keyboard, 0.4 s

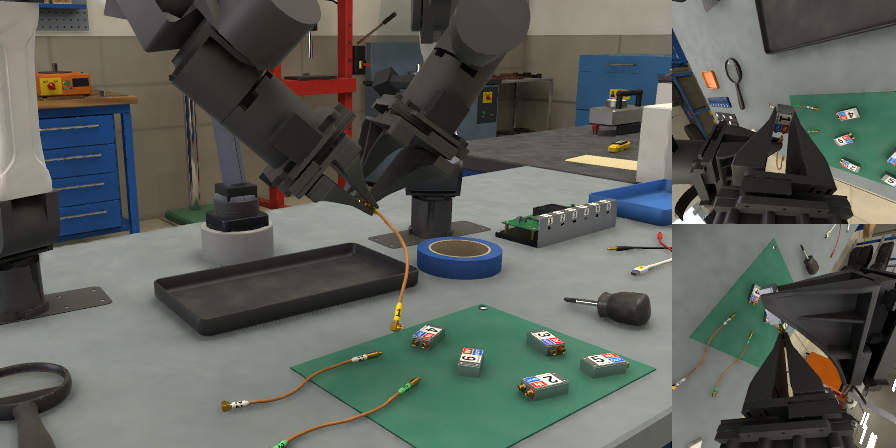R 26 144 622, 74 67 10, 65 -74 17, 5. L 21 146 673, -56 82 -14, 81 58 13, 19. Camera 298, 0 25 97, 100 0 0

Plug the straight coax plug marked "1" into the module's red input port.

R> a1 f1 k1 q1 x5 L> a1 r3 s3 q1 x10
